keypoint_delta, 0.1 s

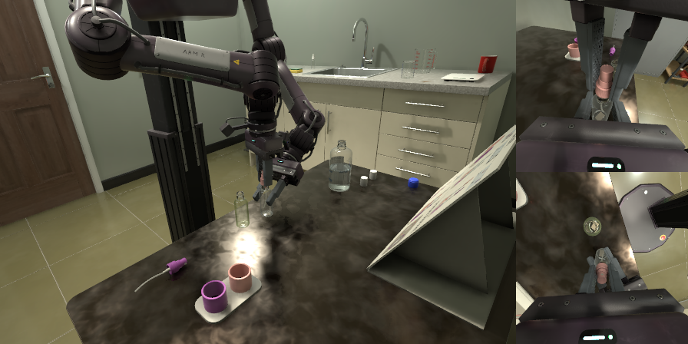R -2 330 673, 0 100 0, -45 0 89, 22. L -8 382 666, -54 47 -70, -79 0 61, 33. Base. Camera 436, -2 42 91, 100 6 0

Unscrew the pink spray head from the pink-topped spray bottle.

R500480500495499508504499492 L501501501507501494493502505 B500500500
